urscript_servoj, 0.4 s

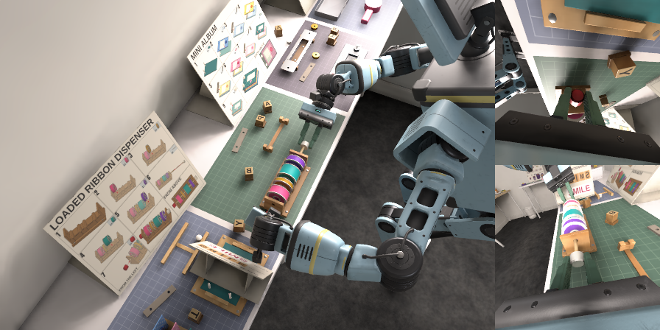R joints 82 -4 -66 78 -98 48 -42, 444 258 50, -13 89 -43, 99 15 0, 24. L joints -42 79 64 90 -56 71 74, 399 552 53, 29 -53 -80, 96 12 26, 25. Torso joints 344. Base. Camera 104 1071 1235, 32 -45 -84, -83 -56 -1
servoj([1.4263, -0.0678, -1.1475, 1.3619, -1.7028, 0.8396, -0.7333]) # right
rq_move(198) # right
servoj([-0.7290, 1.3855, 1.1128, 1.5780, -0.9827, 1.2351, 1.2869]) # left
rq_move(198) # left
set_torso([0.344])
set_base([0.000, 0.000, 0.0000])

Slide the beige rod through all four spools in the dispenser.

servoj([1.4385, -0.1113, -1.1525, 1.3133, -1.7051, 0.8365, -0.7302]) # right
rq_move(255) # right
servoj([-0.7289, 1.3852, 1.1133, 1.5788, -0.9833, 1.2351, 1.2878]) # left
rq_move(255) # left
